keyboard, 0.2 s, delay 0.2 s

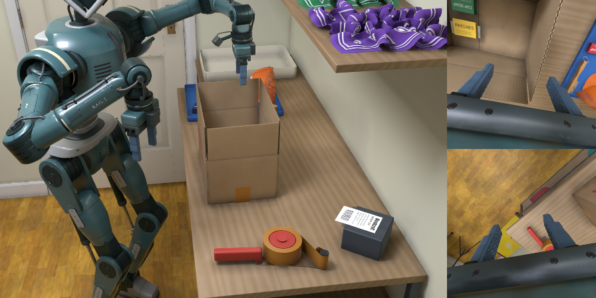R -212 699 1141, 1 100 0, 37 0 93, 70. L 49 718 1633, 0 100 0, -11 0 99, 88. Base. Camera 1828, -1 53 85, 100 1 0

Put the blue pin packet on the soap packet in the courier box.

L> a8 f13 w48 e2
